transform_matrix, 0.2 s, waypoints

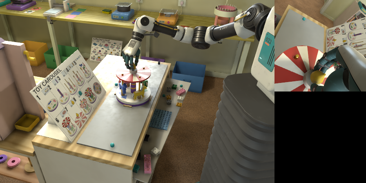R 469 -477 1008, 0 -1 -100, 66 75 -1, 26, tips 15 24 124, 24 64 126, 7 66 125, -10 40 66, -22 39 60. Base. Camera 601 655 1652, -11 -81 -58, -99 13 0
matrix: -0.747 0.664 -0.004 0.469 0.664 0.747 -0.008 -0.477 -0.003 -0.009 -1.000 1.008; gripper: 0.026; thumb: 0.015 0.024 0.124; index: 0.024 0.064 0.126; middle: 0.007 0.066 0.125; ring: -0.010 0.040 0.066; little: -0.022 0.039 0.060
base: 0.000 0.000 0.000

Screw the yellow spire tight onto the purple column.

matrix: -0.444 0.896 0.000 0.468 0.896 0.444 0.000 -0.479 0.000 0.000 -1.000 1.008; gripper: 0.020; thumb: 0.015 0.030 0.123; index: 0.024 0.061 0.125; middle: 0.007 0.064 0.124; ring: -0.010 0.040 0.065; little: -0.021 0.039 0.059
base: 0.000 0.000 0.001
